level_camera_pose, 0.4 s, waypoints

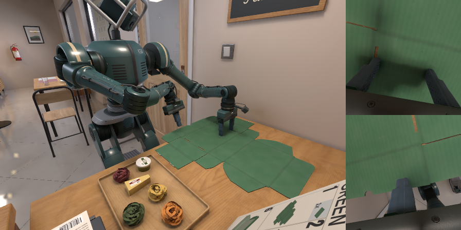R 25 396 791, 29 94 -19, -78 12 -61, 0. L 272 420 748, 4 100 -4, -78 0 -63, 80. Base. Camera 1235, -1 40 92, 100 2 0
R506599448529594481422512439000 L568605437504600496422500437080 B500500500

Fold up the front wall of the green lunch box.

R503609455528595483422512438000 L567608438503600496422500437080
